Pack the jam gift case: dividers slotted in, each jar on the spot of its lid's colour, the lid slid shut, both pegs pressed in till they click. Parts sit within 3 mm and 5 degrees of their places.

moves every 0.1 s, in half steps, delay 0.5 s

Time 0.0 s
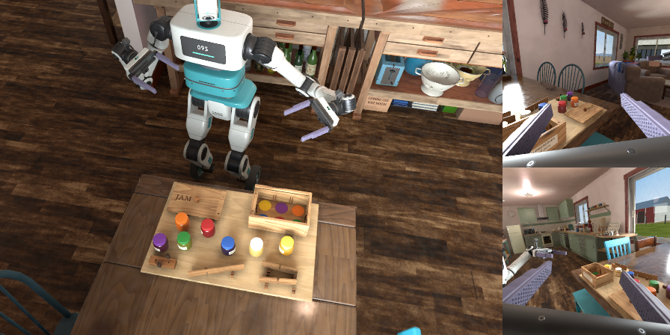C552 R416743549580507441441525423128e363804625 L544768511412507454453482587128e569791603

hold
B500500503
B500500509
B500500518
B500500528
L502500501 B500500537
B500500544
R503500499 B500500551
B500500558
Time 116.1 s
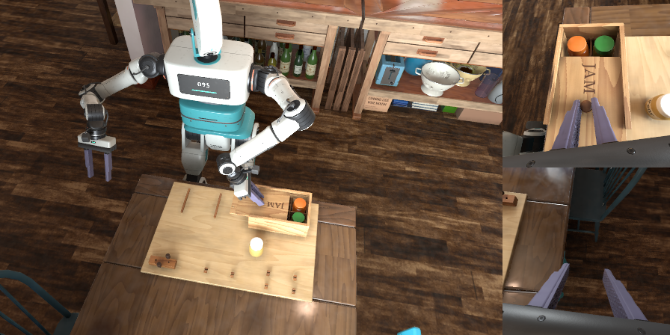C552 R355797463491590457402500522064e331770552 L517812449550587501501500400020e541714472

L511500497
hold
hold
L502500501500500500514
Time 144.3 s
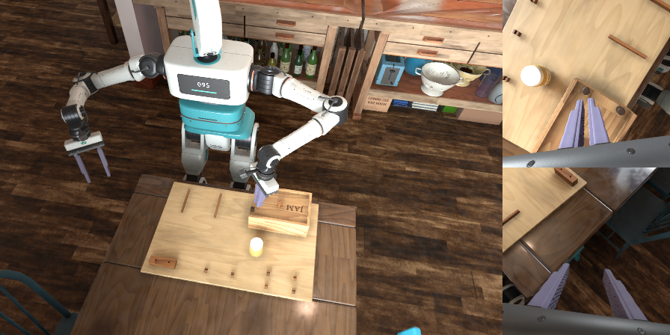C552 R355797463519590460410500457064e327760559 L511805442490599495451500587008e576727491

L554480522497482503500
L535486514499488502500
L517494506
hold
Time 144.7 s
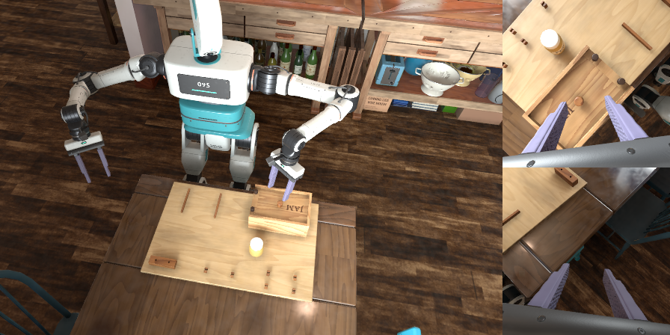C552 R355797463519590460410500457064e327760559 L529797450487598488434500575070e590731512

L500500500501500498500
hold
hold
hold
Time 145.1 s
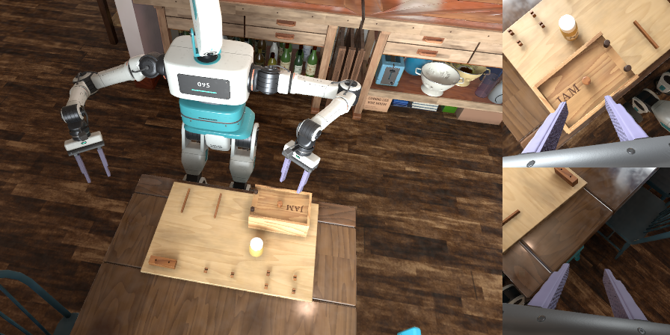C552 R355797463519590460410500457064e327760559 L542792455485598483423499564070e595736526

hold
hold
hold
hold
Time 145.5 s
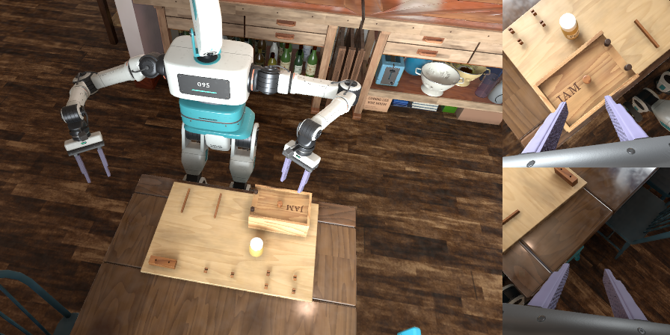C552 R355797463519590460410500457064e327760559 L542792455486598484423500564070e595736526

hold
hold
hold
hold
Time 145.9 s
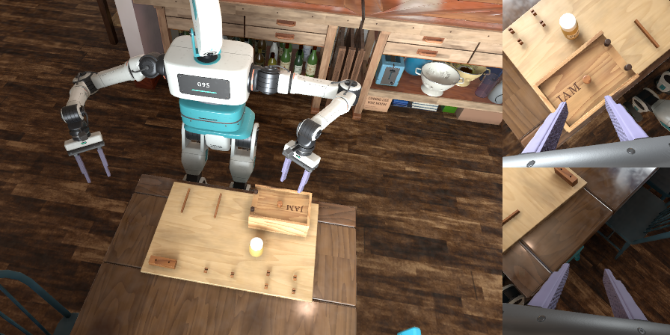C552 R355797463519590460410500457064e327760559 L542792455486598484423500564070e595736526

hold
hold
hold
hold
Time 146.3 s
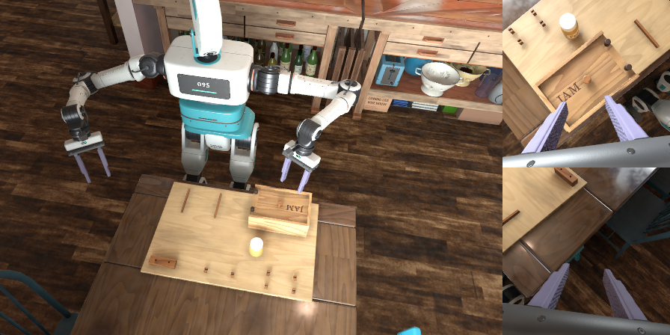C552 R355797463519590460410500457064e327760559 L542792455486598484423500564070e595736526

done
